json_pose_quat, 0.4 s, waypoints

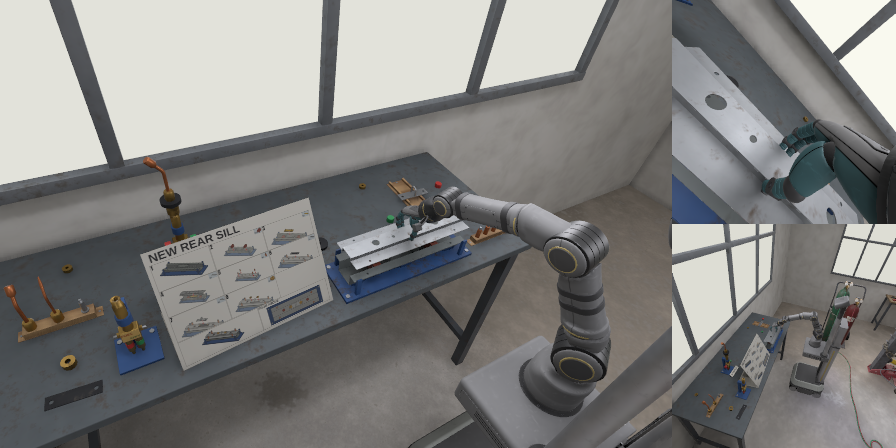R 566 90 128, 0 0 -100, 100 -1 0, 39, tips 12 14 105, 19 66 105, 5 66 105. Base. Camera -94 744 960, 63 -39 -67, -48 -88 7
{"arm": {"position": [0.566, 0.090, 0.128], "rotation": [0.000, -0.709, -0.705, -0.003], "gripper": 0.039, "thumb": [0.012, 0.014, 0.105], "index": [0.019, 0.066, 0.105], "middle": [0.005, 0.066, 0.105]}, "base": [0.000, 0.000, 0.000]}

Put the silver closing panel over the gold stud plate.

{"arm": {"position": [0.568, 0.091, 0.129], "rotation": [0.001, -0.709, -0.705, -0.002], "gripper": 0.024, "thumb": [0.016, 0.053, 0.089], "index": [0.018, 0.047, 0.101], "middle": [0.005, 0.044, 0.098]}, "base": [-0.006, -0.003, 0.000]}
